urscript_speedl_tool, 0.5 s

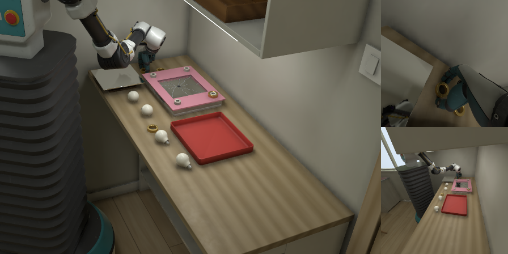R -148 1018 1990, 0 100 0, -36 0 93, 49, tips 15 14 124, 24 78 125, 6 79 125, -10 41 65, -21 39 59. Base. Camera 1033, 3 55 83, 100 -6 0

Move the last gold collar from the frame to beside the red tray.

speedl(in_tool([-0.029, -0.058, -0.089, 0.00, 0.00, 0.36]), a=5)
rq_move(123)
set_thumb([0.000, 0.000, 0.000])
set_index([0.000, 0.000, 0.000])
set_middle([0.000, 0.000, 0.000])
set_ring([0.000, 0.000, 0.000])
set_little([0.000, 0.000, 0.000])
set_base([0.000, 0.000, 0.000])
